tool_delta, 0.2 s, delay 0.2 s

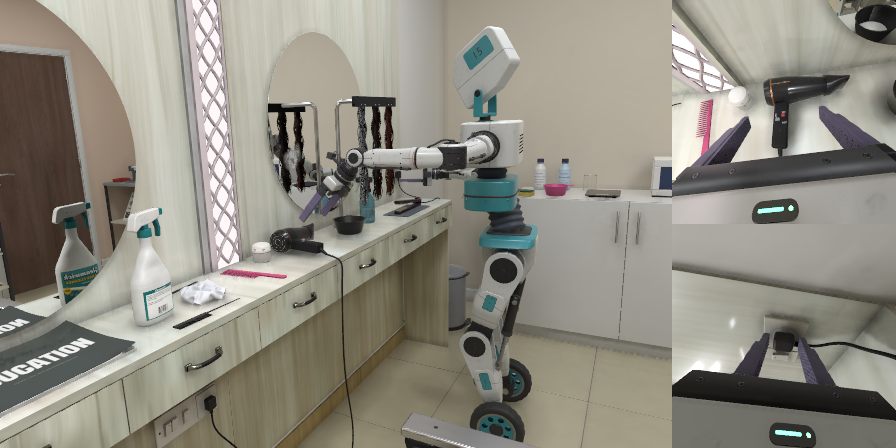R 352 312 2737, -100 -1 8, -1 100 1, 54. L -89 315 1668, -60 75 28, 48 5 88, 128. Base. Camera 1332, -1 21 98, 100 5 0

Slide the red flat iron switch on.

R500500494500500500508 L500500500 B500500500
